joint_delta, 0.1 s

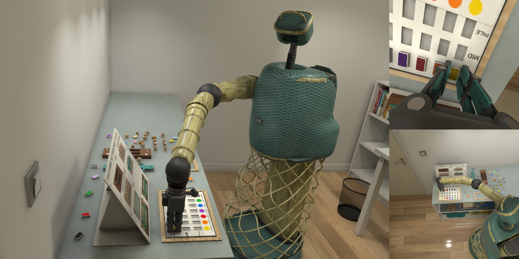R joints 99 -23 45 38 -44 -70 71, 857 335 29, 0 0 -100, 37 93 0, 23. Torso joints 611. Base. Camera 1332 1163 799, -50 -78 -37, -86 50 9

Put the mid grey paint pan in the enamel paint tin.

R514502503506507493500500 B500500500
